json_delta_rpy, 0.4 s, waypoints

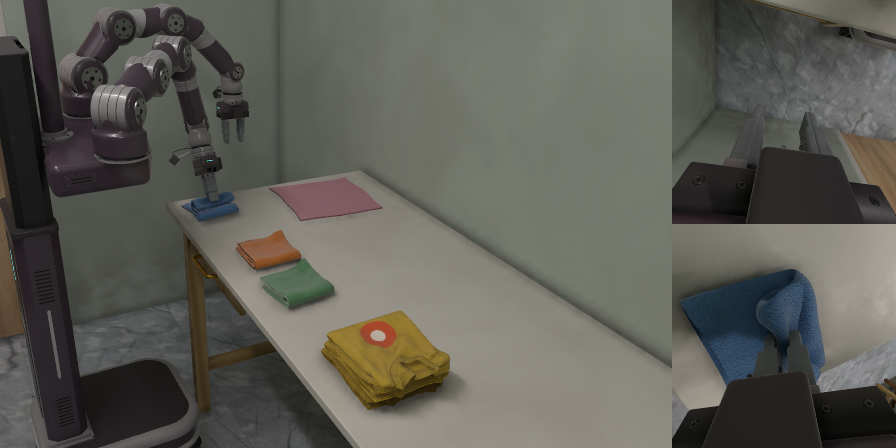R 367 65 825, 3 -41 -91, 0 -91 41, 13. L 530 295 921, -1 0 -100, -100 -2 1, 39. Base. Camera -297 -1791 1648, 46 78 -42, 87 -50 3

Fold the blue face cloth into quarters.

{"right": {"position": {"x": -1.0, "y": 14.4, "z": 4.0}, "rotation": {"roll": 7.1, "pitch": 0.6, "yaw": 0.0}, "grip": 0.39}, "left": {"position": {"x": 0.1, "y": 0.0, "z": 0.2}}, "base": {"forward": 0.0, "left": 0.4, "turn_left": 0.0}}
